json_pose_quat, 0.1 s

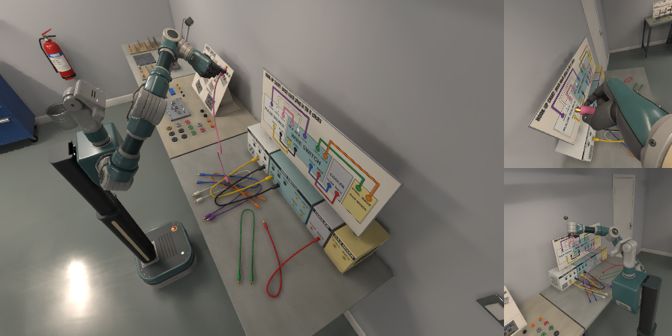R 609 -25 1498, 81 -1 -58, -5 -100 -5, 4, tips 9 34 124, 17 60 126, 7 46 62, -10 44 56, -22 42 51. Base. Camera 259 -932 1979, 31 57 -76, 88 -48 1
{"arm": {"position": [0.609, -0.025, 1.498], "rotation": [0.013, -0.889, 0.032, -0.458], "gripper": 0.004, "thumb": [0.009, 0.034, 0.124], "index": [0.017, 0.060, 0.126], "middle": [0.007, 0.046, 0.062], "ring": [-0.010, 0.044, 0.056], "little": [-0.022, 0.042, 0.051]}, "base": [0.000, 0.000, 0.000]}

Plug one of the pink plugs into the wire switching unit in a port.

{"arm": {"position": [0.596, -0.037, 1.444], "rotation": [0.019, -0.900, 0.037, -0.434], "gripper": 0.000, "thumb": [0.023, 0.074, 0.103], "index": [0.024, 0.019, 0.101], "middle": [0.007, 0.046, 0.063], "ring": [-0.010, 0.043, 0.055], "little": [-0.021, 0.042, 0.051]}}
